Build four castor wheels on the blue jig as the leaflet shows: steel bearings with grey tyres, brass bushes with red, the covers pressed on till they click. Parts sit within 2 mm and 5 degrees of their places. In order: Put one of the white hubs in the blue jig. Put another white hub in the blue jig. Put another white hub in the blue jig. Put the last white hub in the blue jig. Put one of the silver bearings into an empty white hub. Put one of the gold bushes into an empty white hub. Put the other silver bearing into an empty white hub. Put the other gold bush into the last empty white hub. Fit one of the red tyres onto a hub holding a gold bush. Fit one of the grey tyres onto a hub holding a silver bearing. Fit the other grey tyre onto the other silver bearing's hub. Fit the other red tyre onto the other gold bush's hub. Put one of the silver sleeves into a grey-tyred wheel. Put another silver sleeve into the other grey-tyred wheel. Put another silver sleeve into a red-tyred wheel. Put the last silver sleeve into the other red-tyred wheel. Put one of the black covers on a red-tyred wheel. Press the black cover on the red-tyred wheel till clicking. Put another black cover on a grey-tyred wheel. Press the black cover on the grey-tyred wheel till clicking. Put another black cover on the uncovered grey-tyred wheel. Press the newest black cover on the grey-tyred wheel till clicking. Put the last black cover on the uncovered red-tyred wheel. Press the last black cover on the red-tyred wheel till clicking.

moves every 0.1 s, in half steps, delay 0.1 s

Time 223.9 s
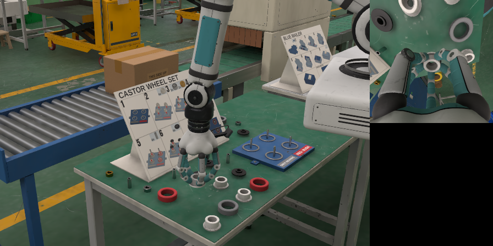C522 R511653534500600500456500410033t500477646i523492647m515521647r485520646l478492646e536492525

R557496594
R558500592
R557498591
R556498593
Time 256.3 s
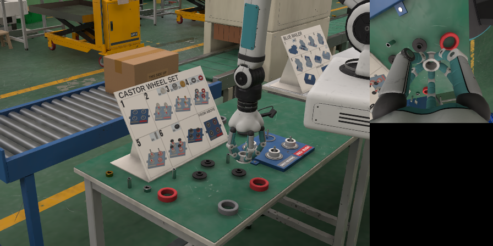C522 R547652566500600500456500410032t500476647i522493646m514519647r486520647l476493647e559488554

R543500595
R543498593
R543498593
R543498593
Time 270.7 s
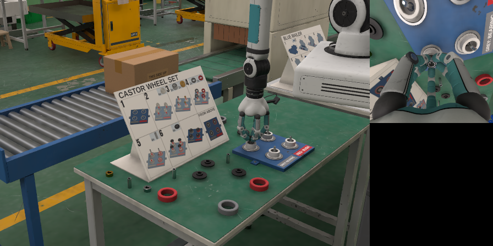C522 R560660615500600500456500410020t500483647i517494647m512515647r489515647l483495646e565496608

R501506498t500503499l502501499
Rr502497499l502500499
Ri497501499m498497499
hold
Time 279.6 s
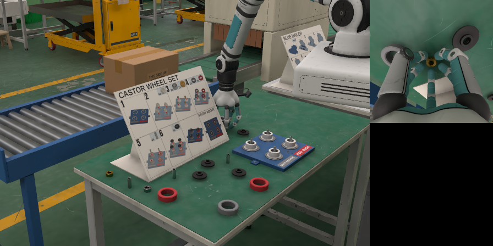C522 R540671664500600500444500417034t500474647i524492646m515520646r485520646l476492647e567519620

hold
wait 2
Rt500504500i497501500m498497500r502498500l504501500
Rt500505500i496501500m497496500r503496500l505502500
Rt500505500i496501500l505502500
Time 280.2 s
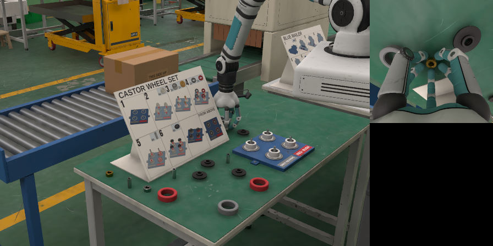C522 R540671664500600500444500417033t500475647i524492646m514520647r485520647l476492647e567520620

Rt500505500i496501500m497496500r503496500l505502500
Rt500505500i496501500m497496500r503496500l505502500
Rt500505500i496502500m497496500r503496500l506502500
Rt500501500i495502500m500499500r500499500l501500500
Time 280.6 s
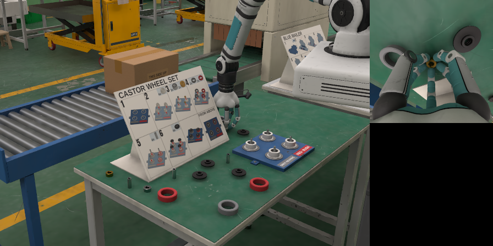C522 R540671664500600500444500417022t500481647i519494647m511516647r489516647l482494647e567520620

Rt500502498i498501499m498497498r502498498l503501498
Rt500506497i494502497m495493496r505494496l508503496
Rt500508496i491503494m493491494r507490494l512504493
R501486498t500507497i493502496m494492495r506492496l510503495
R501466498
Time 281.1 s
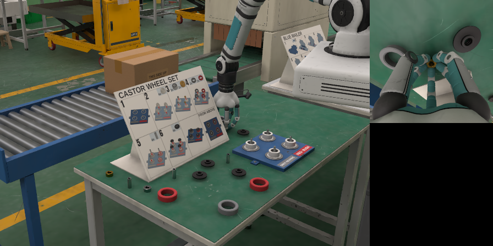C522 R540671664500600500444500417020t500483647i517495647m511515647r489515647l483495647e567520620

R508444494r505493496
R521426484i493502496
R540430471
R558450457
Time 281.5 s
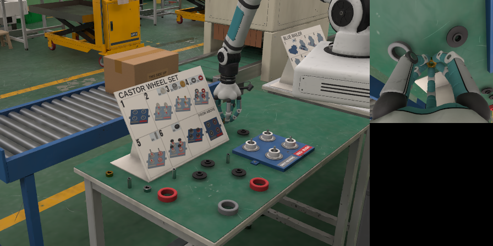C522 R542660662500600500444500417019t500483647i517494646m511514647r490514647l484495647e569510618

R572472448t500507497i492503496m492492495r506492495l510503495
R575486443
R575496443
R575500443
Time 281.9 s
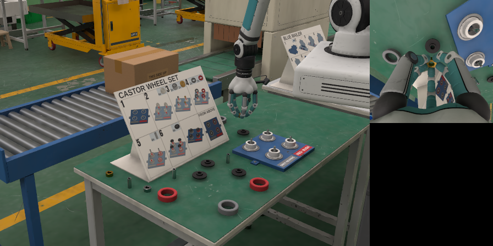C522 R557653651500600500444500417019t500483647i517494646m511515647r490514647l484495647e576497615

R574502445
R570504449
R554508459
R536512472
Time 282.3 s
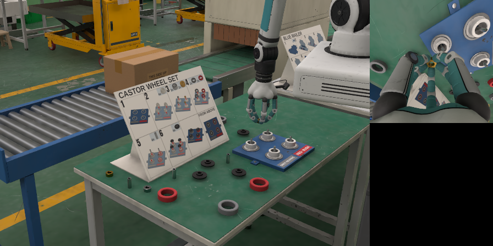C522 R573654639500600500444500417019t500483647i517495646m511515647r490514647l484495647e583493615

R521510484
R509504492
hold
hold
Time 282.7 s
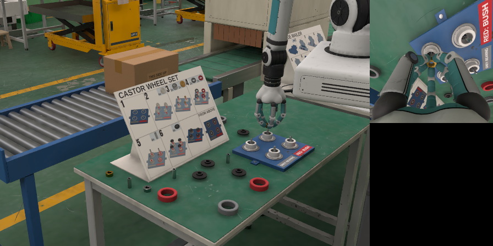C522 R578656635500600500444500417019t500483647i517495646m511515647r490514647l484495647e585493617

R502504501t500506497m494492495l508504496
R502512501t500505497i494502497m495494496r505494496l507503496
R500522500t500504498i496501498m495495497r504495497l506503497
R501526498r503496497l505502497
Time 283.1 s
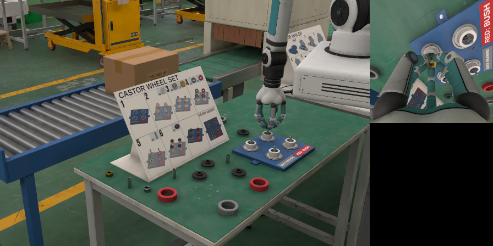C522 R578657636500600500444500417019t500483647i517494646m511515647r490514647l483495647e585495617

R501520498t500503499i497501499m496496498r503496498l504502498
R501514498
Ri498501499r503496498
Rm496496497
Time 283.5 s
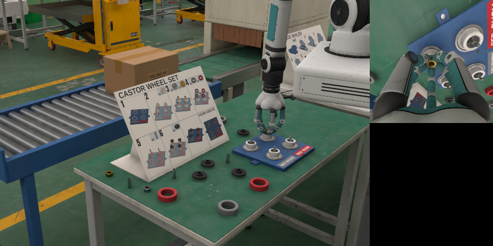C522 R578662636500600500444500417020t500482647i518494647m511515647r489515647l483495647e584499620

Rr502497498l504501498
Rt500503499m497497498
Rt500499500i501500500m501501500r499501500l499500500
hold
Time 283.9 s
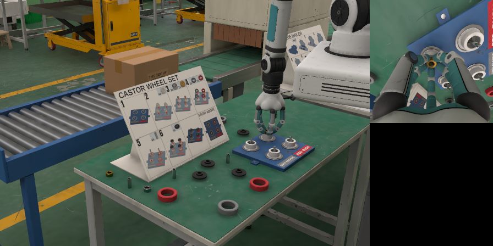C522 R578663636500600500444500417020t500482647i518494647m511515647r489515647l483495647e584499620

hold
Rt500499500m500501500r500501500l499500500
Rt500499500i501500500r500501500
Rt500499500
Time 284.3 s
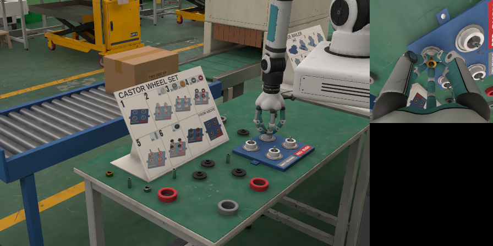C522 R578663636500600500444500417023t500481647i519494647m512516647r488516647l481494647e584499620

Rt500499500r499501500
Rt500499500
Rt500499500i501499500m501501500l499500500
Rt500499500
Rt500499500
Rt500499500i501500500r499501500l499499500
hold
Rt500500499r500500499l499499499
Rt500497499i503499500m502503499r498502499l497499499
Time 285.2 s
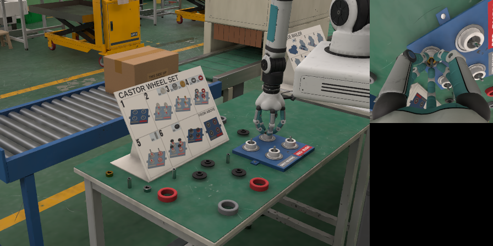C522 R578663636500600500444500417027t500478647i521493647m512517647r487518647l480494647e584499620

Rm502503500
hold
hold
hold
R500476497t500499500i501500500m501501500l499499500
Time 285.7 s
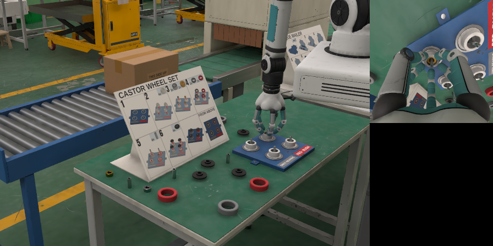C522 R578663636500600500444500417033t500475646i523492647m514520647r485520646l477493646e584499620

R495454493
R469452472
R442464447l499500500
R427480435
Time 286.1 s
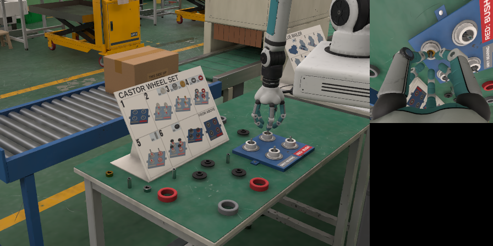C522 R575655633500600500444500417034t500474646i524492647m515520647r485520646l477492646e582493615

R422492431
R421496432
R423498434
R424500432
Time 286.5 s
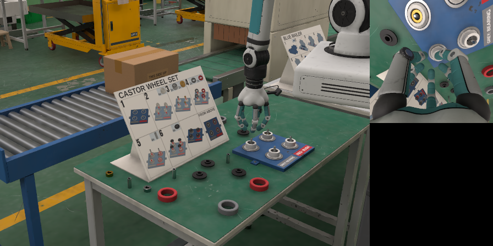C522 R557653619500600500444500417035t500474646i524492647m515520647r485520646l476492646e568490605

R422500431
R421498432
R422498431
R422498431
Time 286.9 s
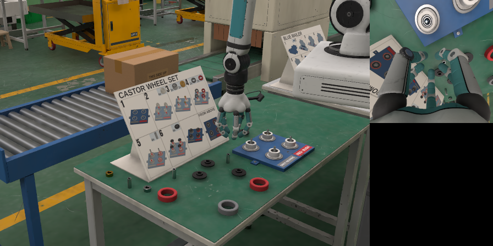C522 R540653604500600500444501417035t500474646i524492647m515520647r485520646l476492646e554490592

R423498434
R423500434
R423500434
R423498434
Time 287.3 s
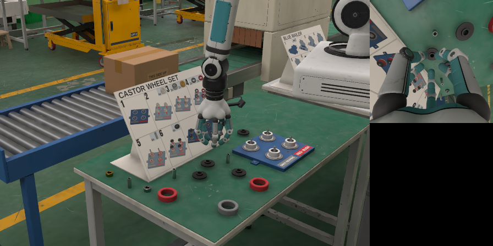C522 R522653589501600501444501417035t500474646i524492647m515520647r485520646l476492646e544491578

R423498434
R423498434
R423498434
R424498435
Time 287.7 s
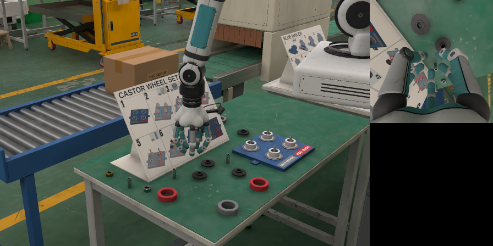C522 R503653574500600501444501417035t500474646i524492647m515520647r485520646l476492646e537494565

R424498435
R423502434
R426508436
R433518442
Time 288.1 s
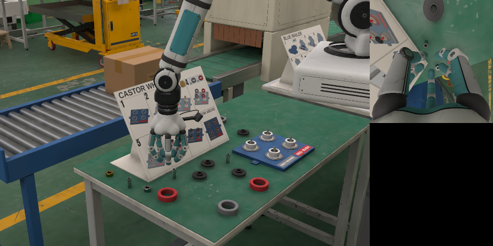C522 R486653559500600501444501417035t500474646i524492647m515520647r485520646l476492646e532500554

R444526451
R464530468
R483528486
R495516496
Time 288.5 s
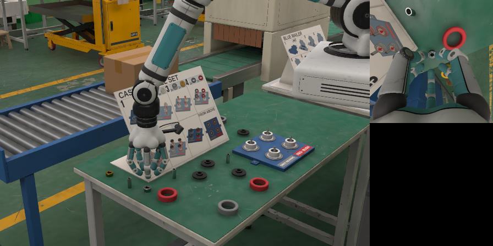C522 R473659548501600500444501417035t500474646i524492647m515520647r485520646l476492646e528510547

hold
hold
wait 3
R503498503
hold
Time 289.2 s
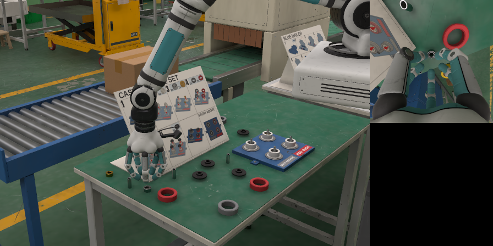C522 R472661547500600500444500417035t500474646i524492647m515520647r485520646l476492646e527512547

hold
hold
R504512501
R506528499
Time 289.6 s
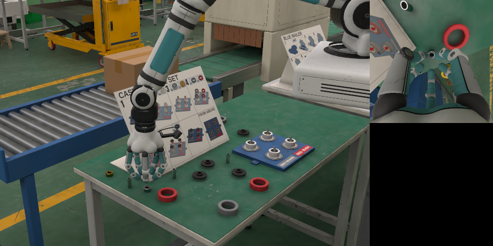C522 R472662548500600500444500417035t500474646i524492647m515520647r485520646l476492646e527512547

R503534500
R502532501
R502526501
R504518501
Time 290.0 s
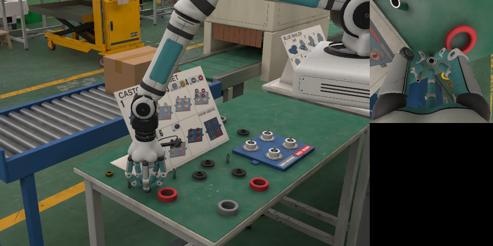C522 R472669547500600500444500417035t500474646i524492647m515520647r485520646l476492646e525518547

R503508500
hold
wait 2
Rt500503500i496501500m498497500r502498500l503501500
Rt500505500i495501500m497496500r502497500l504501500
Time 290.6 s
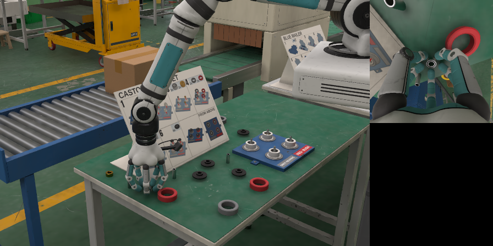C522 R472671547500600500444500417035t500474646i524492647m515520647r485520646l476492646e525521547

Ri495501500m497496500r502497500l504501500
Rt500505500i495502500m497495500r503497500l505501500
Rt500505500i495502500m497495500r503497500l505502500
Rt500505500i495502499m496495499r503497500l505502500
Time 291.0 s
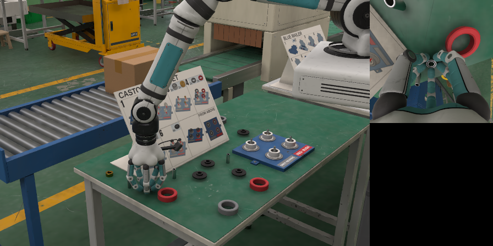C522 R472671547500600500444500417024t500480647i518494647m512516647r488517646l481493647e525521547

Rt500499500i496501499m499499499r502496500l503501500
Rt500502499i496501498m497496498r501498499l503501498
R502498501t500506497i492503496m494492495r504494496l508502495
Rt500508496i490503494m493491494r505493494l510503494
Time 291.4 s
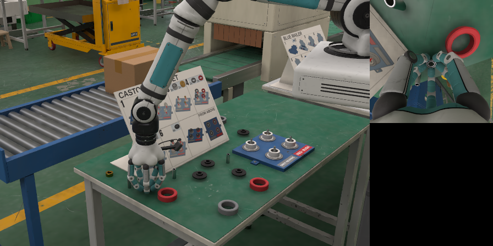C522 R472671547500600500444500417021t500481647i517495647m511514647r489515647l482494647e525521547

R502484501
R504460501r505494496
R515438507i491503496
R533422517
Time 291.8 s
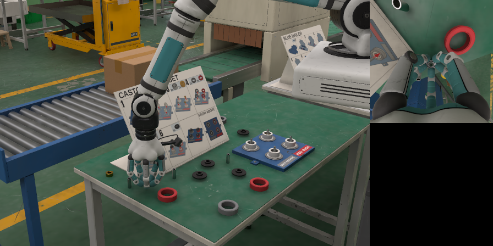C522 R473666548500600500444500417019t500483646i516495646m510514647r489515646l482494646e525517547

R557428529
R582454542
R596478548
R598492547
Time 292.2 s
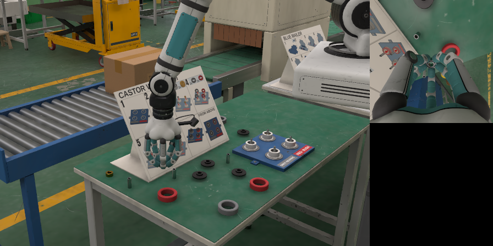C522 R487653555500600500444500417019t500483646i516495647m510514647r489515646l482495646e532500551

R600498549
R600500551
R599498550m495492495l510502495
R600498549
